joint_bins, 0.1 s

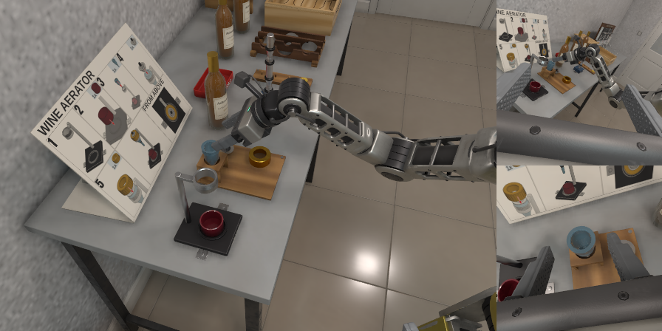R joints 24 36 7 100 -153 79 11, 559 -440 151, 72 -16 -67, -22 -98 0, 65. L joints 38 51 -9 131 -70 52 -6, 370 95 395, 27 -96 -7, -94 -28 19, 110. Torso joints 412. Base. Camera 452 206 785, 5 -66 -75, -100 -6 -1

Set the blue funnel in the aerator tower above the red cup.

130 126 124 117 126 119 126 151 128 128 128 128 128 128 128 255 128 128 128 128
